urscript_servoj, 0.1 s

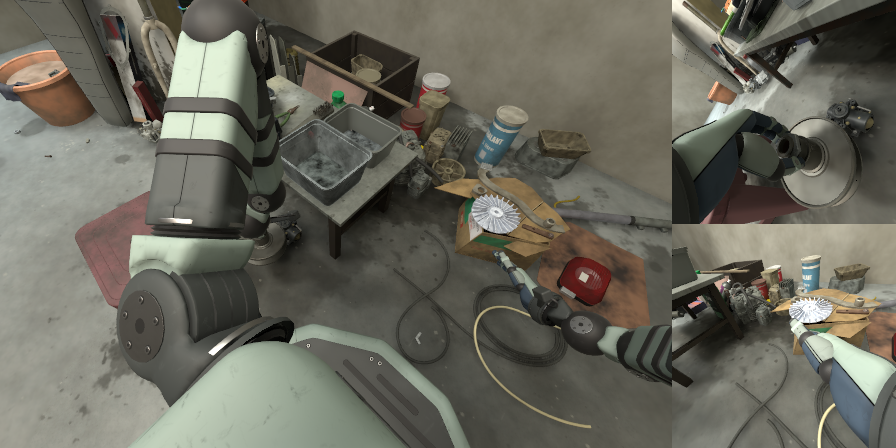R joints 101 -5 -12 81 -58 13 21, 522 -11 189, -28 77 -57, 96 21 -19, 24, tips 47 87 63, 22 118 85, 4 129 85, -15 122 82. L joints 128 33 -21 137 32 43 53, 259 465 186, 1 0 -100, -25 -97 0, 25, tips 13 -20 104, 19 -59 106, 3 -57 105, -9 -36 47. Torso joints 83. Head 43 56. Camera 105 50 804, 41 38 -83, 68 -73 0
servoj([1.7568, -0.0929, -0.2013, 1.4199, -1.0179, 0.2354, 0.3742]) # right
rq_move(179) # right
set_thumb([0.047, 0.087, 0.063]) # right
set_index([0.022, 0.118, 0.085]) # right
set_middle([0.004, 0.129, 0.085]) # right
set_ring([-0.015, 0.122, 0.082]) # right
servoj([2.2373, 0.5745, -0.3625, 2.3957, 0.5608, 0.7525, 0.9331]) # left
rq_move(176) # left
set_thumb([0.013, -0.020, 0.104]) # left
set_index([0.019, -0.059, 0.106]) # left
set_middle([0.003, -0.057, 0.105]) # left
set_ring([-0.009, -0.036, 0.047]) # left
set_torso([0.083])
set_head([0.7504, 0.9776])

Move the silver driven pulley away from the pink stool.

servoj([1.7235, -0.1164, -0.2248, 1.3972, -1.0466, 0.2281, 0.2656]) # right
rq_move(178) # right
set_index([0.023, 0.121, 0.081]) # right
servoj([2.0627, 0.3692, -0.1640, 2.4725, 0.7386, 0.7353, 1.3568]) # left
rq_move(222) # left
set_thumb([0.016, -0.057, 0.087]) # left
set_index([0.017, -0.037, 0.098]) # left
set_middle([0.004, -0.040, 0.098]) # left
set_ring([-0.009, -0.037, 0.046]) # left
